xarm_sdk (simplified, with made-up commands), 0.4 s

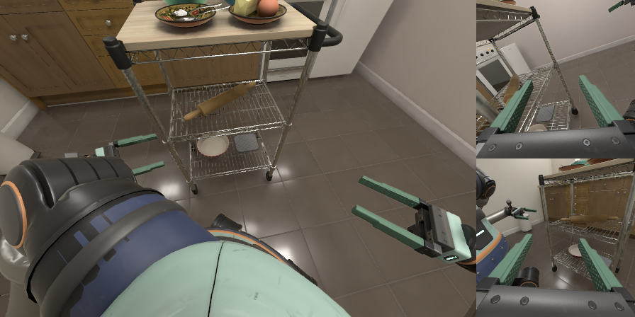R 341 -105 744, 5 100 -7, 98 -6 -18, 80. L 199 394 685, 84 -53 -7, -53 -80 -29, 80. Camera 99 40 1052, 47 32 -83, 56 -83 0
right.set_servo_cartesian([341.1, -104.8, 743.6, -110.6, -78.6, 17.5])
right.set_gripper_position(850)
left.set_servo_cartesian([198.6, 393.9, 684.8, -103.4, -72.5, -109.3])
left.set_gripper_position(850)

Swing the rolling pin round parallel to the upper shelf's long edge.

right.set_servo_cartesian([341.1, -104.7, 727.7, -110.8, -78.7, 17.7])
left.set_servo_cartesian([198.6, 393.9, 668.6, -103.4, -72.5, -109.3])
